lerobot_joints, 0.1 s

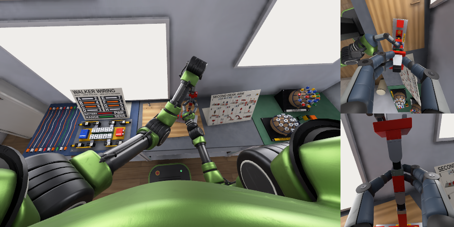R joints -6 -18 97 134 -23 -49, 566 -197 1021, 94 -30 14, -31 -95 0, 15, tips 0 -15 144, 12 18 146, -12 18 146. L joints -41 41 84 -13 -88 -160, 577 -182 1135, -4 -1 -100, 95 -30 -3, 14, tips 0 17 145, 12 -14 147, -12 -14 147. Torso joints 715. Base. Camera 99 -7 1703, 49 -4 -87, -8 -100 0
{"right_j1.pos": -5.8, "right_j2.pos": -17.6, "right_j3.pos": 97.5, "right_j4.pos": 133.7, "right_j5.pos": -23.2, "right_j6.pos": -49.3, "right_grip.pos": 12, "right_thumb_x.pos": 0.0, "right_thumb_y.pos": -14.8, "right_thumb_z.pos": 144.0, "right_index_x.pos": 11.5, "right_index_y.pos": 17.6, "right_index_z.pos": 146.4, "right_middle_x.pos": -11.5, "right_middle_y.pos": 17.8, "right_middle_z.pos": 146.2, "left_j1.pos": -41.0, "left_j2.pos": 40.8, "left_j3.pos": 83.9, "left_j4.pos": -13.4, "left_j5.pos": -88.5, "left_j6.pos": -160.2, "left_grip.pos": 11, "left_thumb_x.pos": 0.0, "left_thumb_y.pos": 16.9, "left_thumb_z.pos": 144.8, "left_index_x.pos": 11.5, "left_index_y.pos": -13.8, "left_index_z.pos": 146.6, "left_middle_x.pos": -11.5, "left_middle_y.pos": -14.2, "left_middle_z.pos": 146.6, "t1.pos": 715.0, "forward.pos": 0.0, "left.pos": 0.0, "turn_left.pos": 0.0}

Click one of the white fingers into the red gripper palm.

{"right_j1.pos": -5.7, "right_j2.pos": -17.6, "right_j3.pos": 97.6, "right_j4.pos": 133.3, "right_j5.pos": -23.3, "right_j6.pos": -49.0, "right_grip.pos": 0, "right_thumb_x.pos": 0.0, "right_thumb_y.pos": 14.1, "right_thumb_z.pos": 126.9, "right_index_x.pos": 11.5, "right_index_y.pos": -9.9, "right_index_z.pos": 133.7, "right_middle_x.pos": -11.5, "right_middle_y.pos": -8.8, "right_middle_z.pos": 133.5, "left_j1.pos": -41.0, "left_j2.pos": 40.5, "left_j3.pos": 83.9, "left_j4.pos": -13.4, "left_j5.pos": -88.2, "left_j6.pos": -160.2, "left_grip.pos": 0, "left_thumb_x.pos": 0.0, "left_thumb_y.pos": 10.2, "left_thumb_z.pos": 142.6, "left_index_x.pos": 11.5, "left_index_y.pos": -8.1, "left_index_z.pos": 144.5, "left_middle_x.pos": -11.5, "left_middle_y.pos": -7.5, "left_middle_z.pos": 144.1, "t1.pos": 714.9, "forward.pos": 0.0, "left.pos": 0.1, "turn_left.pos": 0.0}
